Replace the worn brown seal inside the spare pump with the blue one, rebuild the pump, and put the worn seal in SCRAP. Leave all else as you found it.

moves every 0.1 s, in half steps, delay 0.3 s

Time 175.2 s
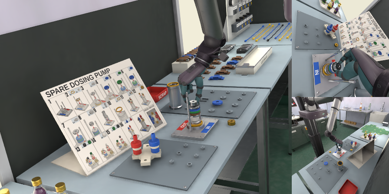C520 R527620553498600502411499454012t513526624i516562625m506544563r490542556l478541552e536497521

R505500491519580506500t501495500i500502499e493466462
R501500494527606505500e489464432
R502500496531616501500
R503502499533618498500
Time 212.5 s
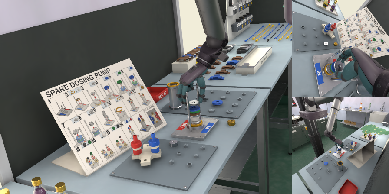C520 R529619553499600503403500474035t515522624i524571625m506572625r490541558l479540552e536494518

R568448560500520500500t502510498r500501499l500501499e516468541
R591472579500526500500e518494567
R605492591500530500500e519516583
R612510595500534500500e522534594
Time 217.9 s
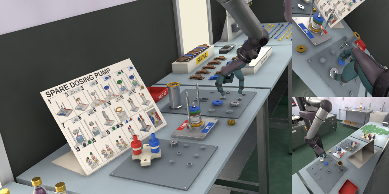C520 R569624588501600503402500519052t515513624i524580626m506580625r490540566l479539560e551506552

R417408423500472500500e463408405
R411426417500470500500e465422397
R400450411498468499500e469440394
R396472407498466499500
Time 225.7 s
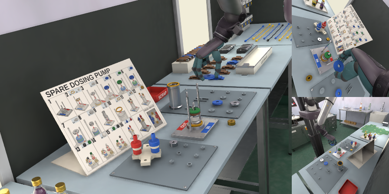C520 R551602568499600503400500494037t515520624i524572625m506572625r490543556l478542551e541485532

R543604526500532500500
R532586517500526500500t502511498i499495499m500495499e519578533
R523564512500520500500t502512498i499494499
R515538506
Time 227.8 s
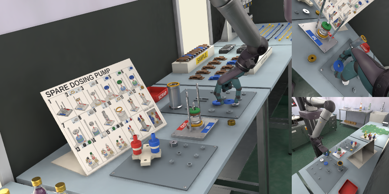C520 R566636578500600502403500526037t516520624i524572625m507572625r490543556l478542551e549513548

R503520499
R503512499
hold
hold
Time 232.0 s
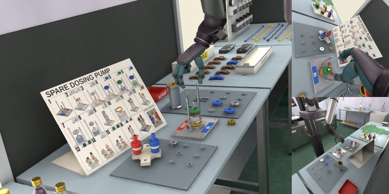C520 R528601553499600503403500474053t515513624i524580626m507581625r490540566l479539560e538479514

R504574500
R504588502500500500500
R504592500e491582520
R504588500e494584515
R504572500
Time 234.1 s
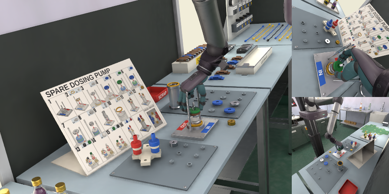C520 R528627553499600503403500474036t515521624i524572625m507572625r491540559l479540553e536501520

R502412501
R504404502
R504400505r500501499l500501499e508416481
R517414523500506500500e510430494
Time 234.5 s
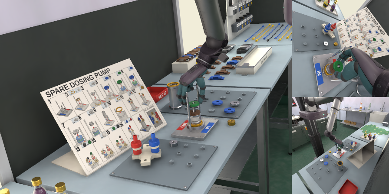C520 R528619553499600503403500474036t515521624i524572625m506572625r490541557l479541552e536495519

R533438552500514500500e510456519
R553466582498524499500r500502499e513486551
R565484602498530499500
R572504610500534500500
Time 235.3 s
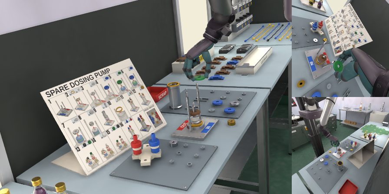C520 R539602570500600503400500492036t515521624i524572625m506572625r490543556l478542551e540481526

R529606543502536501500
R522594530502530501500
R516574520500522500500
R511550513500514500500
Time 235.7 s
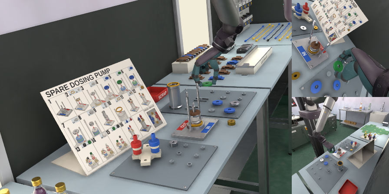C520 R548617584500600503401500515036t515521624i524572625m506572625r490543556l478542551e544495540

hold
hold
hold
hold
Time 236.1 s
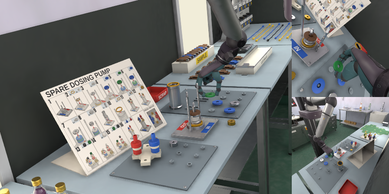C520 R550627587501600502403500525036t515521624i524572625m506572625r490543556l478542551e545503544

hold
R502522501
R502544501e503542499
R504560502
R502562501
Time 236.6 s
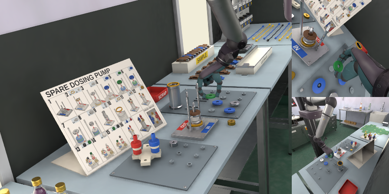C520 R549627587501600503403500526036t515521624i524572625m506572625r490543556l478542551e546503544

R502550501
R503538499
R504526500
R503520499
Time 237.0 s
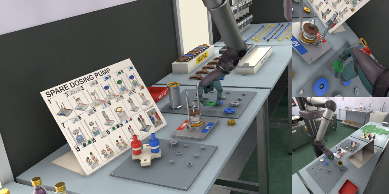C520 R549638587501600502403500525036t515521624i524572625m506572625r490543556l478542551e547513545

hold
hold
hold
Rt500510498i499495499m501496498
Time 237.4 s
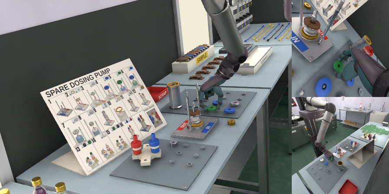C520 R550641587501600503403500526036t515521624i524572625m506572625r490543556l478542551e548516546

Rt500508499m501497499
Ri499496499
Rt500504500i500498500m500498500
Rt501500500i501500500m499500500
Rt500498500i500502500m499502500
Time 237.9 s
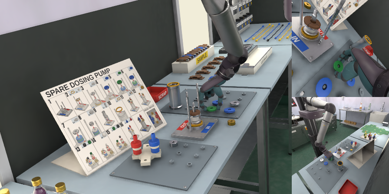C520 R550642587501600503403500526036t514521624i524572625m507572625r490543556l478542551e548516546

Rt500496500i500504500m500504500
Rt500493500i500508500m500508500r500499502l500499501
Rt501495500i500506500m500506500r500496504l500500503
Rr500499505l500499504
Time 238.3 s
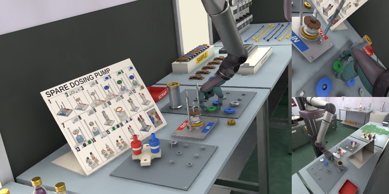C520 R550642587501600503403500526040t514518624i524573625m506573625r490543556l478542551e548516546

Rr500499503l501497504
Rr500501504l501498505
hold
R502490501r500500503
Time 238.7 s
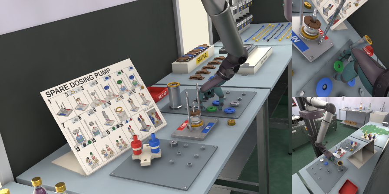C520 R550642587501600503403500526052t515513624i524580625m506580625r490541560l478541554e548516546

R502478501l500500502
R501460498r500500502
R500444496500498500500r500499501
R496424491500492500500r500499501
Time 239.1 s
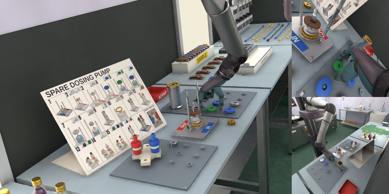C520 R550641587501600503403500526052t515513624i524580625m506580625r490541564l479539558e548516546

R493404483500484500500e477424471
R487386474500476500500
R483372468500472500500
R476370457500468500500
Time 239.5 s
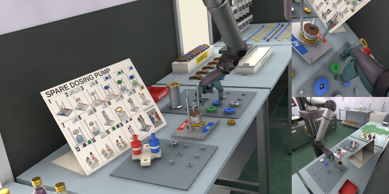C520 R549632586501600503403500523052t515513624i524580625m506580625r490540566l478539560e545506544

R466378441500464500500
R454404418500462500500e482414424
R441434399500462500500e480436412
R435464389498462499500e479458409
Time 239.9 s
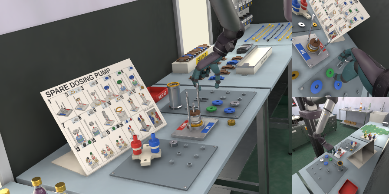C520 R546612581500600504400500508052t515513624i524580625m506580625r490540566l478539560e542489536

R435484389498466499500e482472415
R443494403498472499500e488482430
R458500422499478502500e489490444
R473500449499484502500
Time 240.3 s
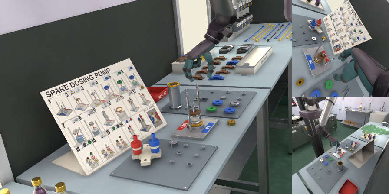C520 R536602566500600504401500487052t515513624i524580625m506580625r490540566l478539560e539480522

R486500472
hold
hold
hold
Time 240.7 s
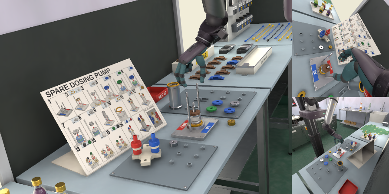C520 R529601554499600503403500475052t515513624i524580625m506580625r490540566l478539560e538479514

hold
R504522502
R504548502
R504578502
R502592501
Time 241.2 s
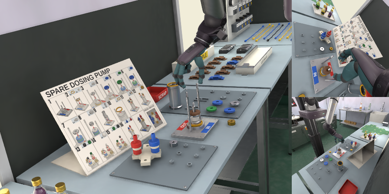C520 R528602553499600503404500474052t515513624i524580625m506580625r490540566l478539560e537479514

R503600499e493590521
R504596500e496588516
R503578499
R503558499t500506500i500494500m500494500
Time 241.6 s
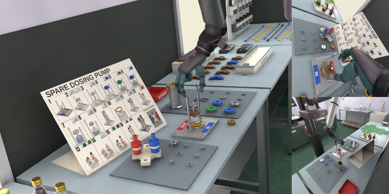C520 R528614553499600503404500474052t515513624i524580625m506580625r490540566l478539560e536491518

R503540499t500512500i500488500m500488500
R504530500t500512500i500488500m500488500
R502518501t500501500i500499500m500499500
Rt500505498i499500499m500500499r500500499l501500499
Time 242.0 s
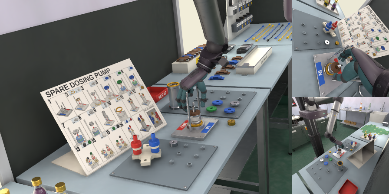C520 R528626553499600503404500474046t515516625i524576625m506577625r490540566l478539560e536501520

Rt500507498i499499499m500499499r500500497l501500497
R504506502t500509498i499497499m500497499
Rt500509499i500496500m500496499r500500497l500500497
Rt500510499i500495500m500495499r500500497l500500497
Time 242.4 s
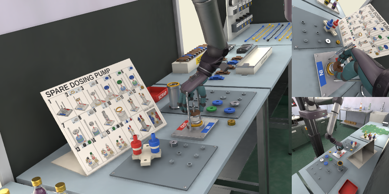C520 R528629553499600503403499474038t515520624i524572625m506572625r490540565l479539559e536503520

Rt500511499r500500497
Ri499495499m500494499r500500497l501501498
R502496501r500501497l501501498
R502486501
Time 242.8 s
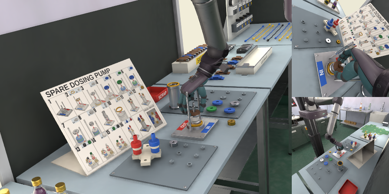C520 R528629553499600503403499474037t515520624i524572625m506572625r490540561l479539555e536503521

R502466501t500512498l500501498
R502442501r499501498
R504420502e499434481
R504404502t501512498i499494499m500494499r499501499l499501499
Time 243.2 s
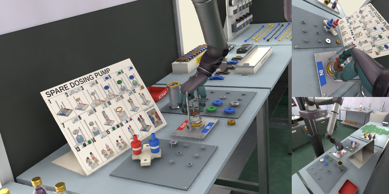C520 R528628553499600503403500474036t515520624i524571625m506572625r491541558l479540553e536502520

R504396500t501505499i500495500m500496500r500502499
R505392503500502500500t500504500i500496500m500496500
R511412513500504500500t499495502i501503501m500502501r500498510l501497508
R511444513t499499501i500501500m500499500r500498509
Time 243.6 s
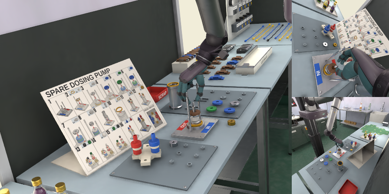C520 R528616553499600503403499474019t516532622i523566624m506566624r490542556l478542551e536493518

Rt499494502i501502501m500502501l501499506
Rt500496501r500500502l500500502
Rr500500502
Rt500499500
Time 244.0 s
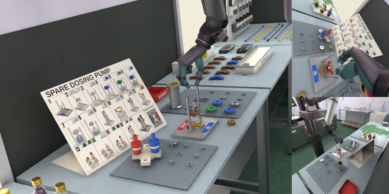C520 R530602554499600503403499475020t515531624i523566625m506565625r490541565l479539559e538480516

R501504498t500488500i500512500m500512500
R498512495t500486500i500514500m500514500
R496522491500498500500
R496528491m500505500
R497536494
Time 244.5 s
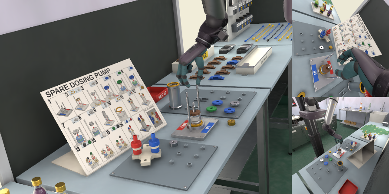C520 R529602554499600503403499476036t515522625i524573626m506572625r490541566l478539559e538480516

R500546496
R501558498
R503566499
R504570502e492564510
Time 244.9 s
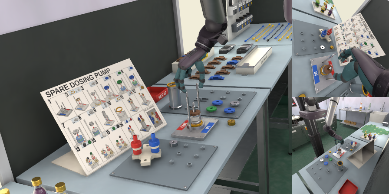C520 R528607553499600503403500475052t515514625i524580626m506580625r490541566l478539559e537484517

R503570499
R503562499
R503552499
R504538500
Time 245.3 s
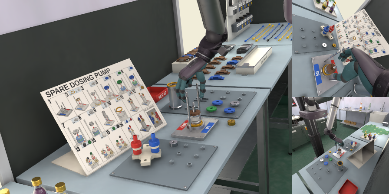C520 R528618553499600503403500475052t515514625i524580626m506580625r490541566l478539559e536494519

R504528502t500503500i500498500m500499500
R504522502t500514500i500488500m500488500
R502518501t500513500i500488500
R502514501t500503500i500495500m500495500
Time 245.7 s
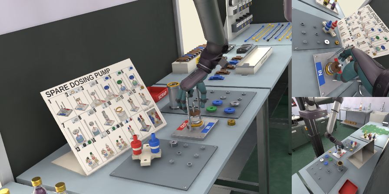C520 R528626553499600503403500475052t515514625i524580626m506580625r490541566l478539559e536500520

Rt501505499i499499499m500500499r500500499
Rt501510498i499497499m500498499r500500497l501501498
Rt501513497i499496499m500496498
Ri499495499r500500497l501501497
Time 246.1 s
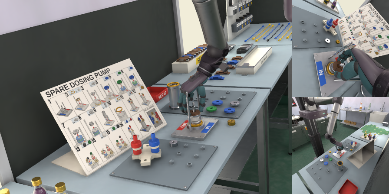C520 R528628553498600503403499475038t515520625i525572626m506573626r490541566l478539559e536502521

Rt500512498i499493499m500494499r500500497
Rt500512498m500494499r500500497l500500498
Rr500500497l500500498
R502498501
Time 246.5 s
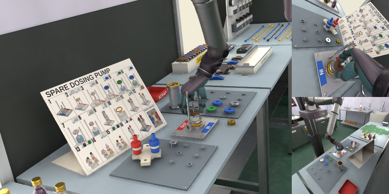C520 R529629553499600503403500475037t515522624i524573625m506573625r490541562l479540556e536503521

R502488501r500501497l500501498
R503474499
R502450501r500501497l500501498
R503426499
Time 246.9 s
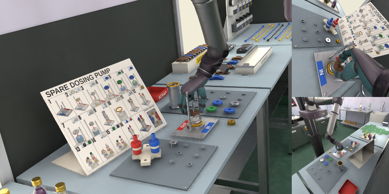C520 R529629553499600503403500475037t515521624i524573626m506573625r490541559l479540554e536503521

R502408501
R502398501r499501499l500501499e503414474
R504394502
R510400510500502500500
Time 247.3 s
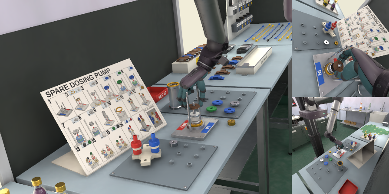C520 R529621553499600503403500475037t515521625i524572626m506573625r490542557l478541552e536497520

R528422540500510500500
R548450574500520500500
R564476603498528499500e516496566
R573494617498532499500
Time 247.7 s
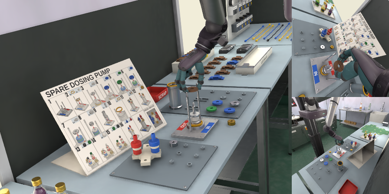C520 R530604555499600504403499476036t515521624i524572626m506573625r489542556l478542551e538480517

R575508621500532500500
R577522622500532500500
R575538621500530500500
R573552617500526500500e535568594
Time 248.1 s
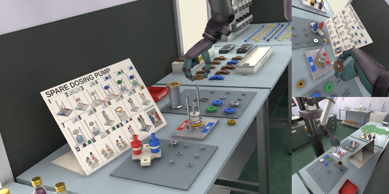C520 R538601570500600503401500490036t515521624i524572626m506573625r489542556l478542551e540480525

R570562613502524501500
R569568608502522501500
R570570606502522501500
R568570605500520500500
